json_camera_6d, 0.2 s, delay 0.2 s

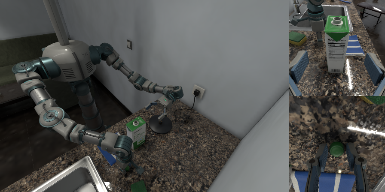R -93 375 673, -2 77 64, -60 50 -62, 35. L 43 103 734, -75 58 -32, -63 -50 59, 96. Base. Camera 735, 2 -77 -64
{"right": {"position": [-0.093, 0.375, 0.673], "rotation": [0.798, 0.397, -0.453, -0.602, 0.498, -0.625], "gripper": 0.035}, "left": {"position": [0.043, 0.103, 0.734], "rotation": [-0.184, -0.645, -0.742, -0.634, -0.499, 0.591], "gripper": 0.096}, "base": [0.000, 0.000, 0.000]}

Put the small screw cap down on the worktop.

{"right": {"position": [-0.092, 0.370, 0.670], "rotation": [0.799, 0.384, -0.463, -0.602, 0.501, -0.623], "gripper": 0.052}, "left": {"position": [0.043, 0.104, 0.734], "rotation": [-0.183, -0.645, -0.742, -0.634, -0.499, 0.591], "gripper": 0.096}, "base": [0.000, 0.000, 0.000]}
